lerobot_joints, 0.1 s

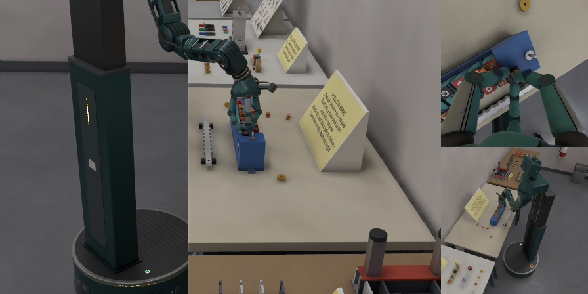R joints 91 24 76 30 -82 89, 101 -510 128, -18 -28 -94, -98 11 15, 14, tips 0 -18 152, 6 3 150, -18 10 152. Torso joints 808. Base. Camera -1078 -1662 856, 61 66 -44, 74 -67 3
{"j1.pos": 90.9, "j2.pos": 24.3, "j3.pos": 75.6, "j4.pos": 30.2, "j5.pos": -82.1, "j6.pos": 88.6, "grip.pos": 10, "thumb_x.pos": 0.0, "thumb_y.pos": -18.5, "thumb_z.pos": 152.1, "index_x.pos": 5.9, "index_y.pos": 3.4, "index_z.pos": 150.0, "middle_x.pos": -18.0, "middle_y.pos": 10.4, "middle_z.pos": 152.0, "t1.pos": 808.2, "forward.pos": 0.0, "left.pos": 0.0, "turn_left.pos": 0.0}

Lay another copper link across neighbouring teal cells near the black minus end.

{"j1.pos": 89.9, "j2.pos": 24.6, "j3.pos": 79.8, "j4.pos": 29.7, "j5.pos": -87.1, "j6.pos": 91.1, "grip.pos": 16, "thumb_x.pos": 0.0, "thumb_y.pos": -19.8, "thumb_z.pos": 152.1, "index_x.pos": 15.9, "index_y.pos": 9.4, "index_z.pos": 152.0, "middle_x.pos": -19.8, "middle_y.pos": 10.9, "middle_z.pos": 152.0, "t1.pos": 808.2, "forward.pos": 0.0, "left.pos": 0.0, "turn_left.pos": 0.0}
